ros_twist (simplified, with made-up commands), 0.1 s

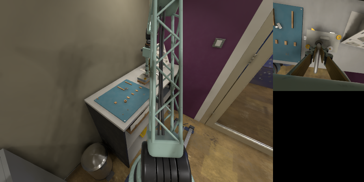R 497 -680 110, 0 0 -100, -1 -100 0, 18. Head -53 39. Camera 31 142 618, 46 -62 -63, -80 -60 0

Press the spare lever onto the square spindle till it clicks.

twist: {linear: {x: -0.006, y: 0.006, z: -0.021}, angular: {x: 0.00, y: 0.00, z: 0.00}}
gripper: {position: 0.008}
head: {pan: 0.00, tilt: 0.00}
